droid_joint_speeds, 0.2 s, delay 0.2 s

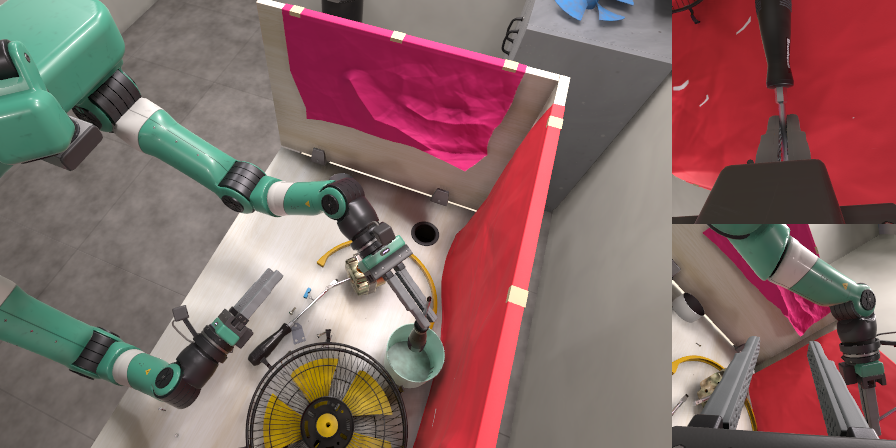R joints -3 17 102 -94 71 -115, 406 52 984, 26 96 11, 53 -24 81, 48. L joints -2 59 63 -148 57 -28, 692 68 1039, 82 -48 -32, 50 87 -1, 5. Torso joints 153. Base. Camera 641 -187 1714, -20 46 -86, 92 39 0

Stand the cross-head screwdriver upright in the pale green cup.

[0.00, 0.00, 0.00, 0.00, 0.00, 0.00, 0.40, 0.00, 0.00, 0.00, 0.00, 0.00, 0.00, 1.00, 0.000, 0.000, 0.000, 0.00]
